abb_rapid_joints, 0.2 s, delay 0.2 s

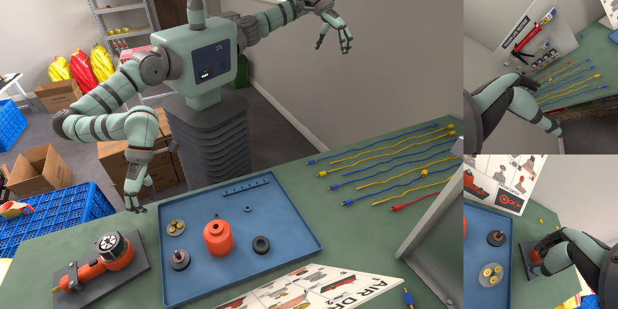R joints 5 76 5 122 87 -125 133, 393 -490 161, 0 1 -100, 43 -90 0, 27, tips 13 19 105, 20 59 106, 5 59 105. L joints 93 85 -54 124 115 -102 94, 455 234 362, 0 0 -100, -100 0 0, 81, tips 13 10 103, 18 -89 104, 3 -90 105. Torso joints 251. Base. Camera 846 -544 609, -61 47 -64, 67 73 -10
T_ROB_R: MoveAbsJ [4.8,76.4,5.1,121.9,86.5,-125.5,133.3], vmax, fine, tool0;
T_ROB_R: g_MoveTo 26.7;
T_ROB_R: Set_thumb [12.9,19.4,104.8];
T_ROB_R: Set_index [20.1,58.5,105.9];
T_ROB_R: Set_middle [5.5,59.0,105.4];
T_ROB_L: MoveAbsJ [92.6,85.0,-54.5,123.7,114.8,-102.4,94.4], vmax, fine, tool0;
T_ROB_L: g_MoveTo 80.6;
T_ROB_L: Set_thumb [12.7,10.3,103.3];
T_ROB_L: Set_index [17.8,-89.1,104.3];
T_ROB_L: Set_middle [3.4,-89.5,105.2];
Set_torso [250.9];
Set_base [0.0,0.0,0.0];

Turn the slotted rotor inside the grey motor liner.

T_ROB_R: MoveAbsJ [-3.9,74.4,18.2,109.6,82.0,-120.6,122.3], vmax, fine, tool0;
T_ROB_R: g_MoveTo 19.1;
T_ROB_R: Set_thumb [12.9,21.8,104.6];
T_ROB_R: Set_index [20.1,57.0,104.8];
T_ROB_R: Set_middle [5.5,55.9,105.3];
T_ROB_L: MoveAbsJ [92.4,84.9,-54.5,123.6,114.6,-102.3,94.3], vmax, fine, tool0;
Set_base [0.1,0.0,0.0];
